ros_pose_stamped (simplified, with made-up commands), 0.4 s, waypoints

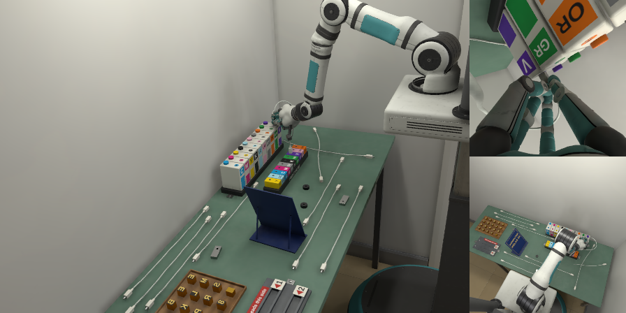R 701 -178 952, 80 -38 -46, 43 -18 89, 0, tips 0 1 138, 11 -1 152, 7 9 146, -7 8 146, -11 -2 152. Base. Camera -80 1467 1775, 46 -75 -48, -87 -48 -10
pose: {position: {x: 0.7012, y: -0.1780, z: 0.9518}, orientation: {x: 0.717, y: 0.467, z: 0.272, w: 0.441}}
gripper: {position: 0.0000}
thumb: {thumb_x: 0.0000, thumb_y: 0.0008, thumb_z: 0.1381}
index: {index_x: 0.0111, index_y: -0.0013, index_z: 0.1520}
middle: {middle_x: 0.0072, middle_y: 0.0086, middle_z: 0.1460}
ring: {ring_x: -0.0072, ring_y: 0.0082, ring_z: 0.1463}
little: {little_x: -0.0109, little_y: -0.0015, little_z: 0.1519}
base: {forward: 0.0000, left: 0.0000, turn_left: 0.000}

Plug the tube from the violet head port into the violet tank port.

pose: {position: {x: 0.7038, y: -0.1792, z: 0.9494}, orientation: {x: 0.740, y: 0.483, z: 0.243, w: 0.399}}
gripper: {position: 0.0004}
thumb: {thumb_x: 0.0000, thumb_y: -0.0129, thumb_z: 0.1443}
index: {index_x: 0.0061, index_y: -0.0014, index_z: 0.1440}
middle: {middle_x: 0.0056, middle_y: 0.0078, middle_z: 0.1428}
ring: {ring_x: -0.0053, ring_y: 0.0076, ring_z: 0.1429}
little: {little_x: -0.0055, little_y: -0.0016, little_z: 0.1440}
base: {forward: 0.0001, left: 0.0000, turn_left: 0.000}
